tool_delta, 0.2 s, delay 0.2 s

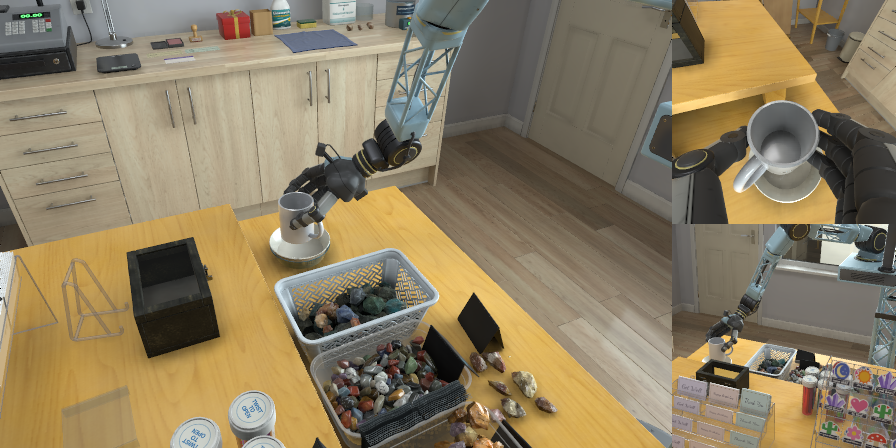R -86 624 952, -79 62 -1, -2 0 100, 76, tips 0 -52 176, 30 43 178, 0 47 178, -30 42 178. Camera 767, 0 57 82, 100 0 0

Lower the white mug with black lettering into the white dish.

R495505502497500502485t500523496i500488498m500488498r500488498
